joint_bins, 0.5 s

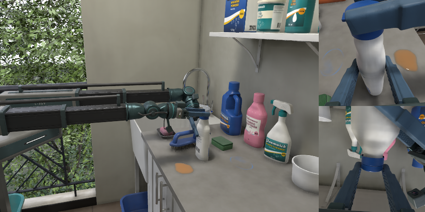R joints -43 175 205 1 -7 -1, 793 526 1127, 72 68 -12, -68 73 1, 39. L joints 40 192 192 57 -87 92, 789 530 1028, 57 -62 -54, -73 -68 0, 45. Torso joints 669. Camera 1113 -463 1468, -46 84 -29, 88 48 1

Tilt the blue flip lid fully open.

128 126 125 123 135 132 107 128 128 128 128 128 128 112 128
